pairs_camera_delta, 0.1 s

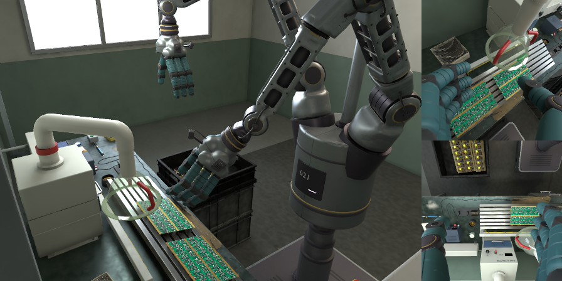R -186 -265 1542, -1 90 44, 55 37 -75, 202, tips 0 -119 232, 37 116 235, 0 116 235, -37 116 235. L -100 147 1128, -69 60 41, 1 -56 83, 111, tips 0 78 232, 37 -61 235, 0 -61 235, -37 -61 235. Camera 1749, 1 -90 -44

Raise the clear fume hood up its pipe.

R: position x=+0 y=+0 z=+0 | L: position x=-15 y=+32 z=+15 rotation rx=-0.5 ry=+0.9 rz=+9.4 grip=-20 thumb thumb_x=+0 thumb_y=-11 thumb_z=+0 index index_x=+0 index_y=+12 index_z=+0 middle middle_x=+0 middle_y=+12 middle_z=+0 ring ring_x=+0 ring_y=+12 ring_z=+0
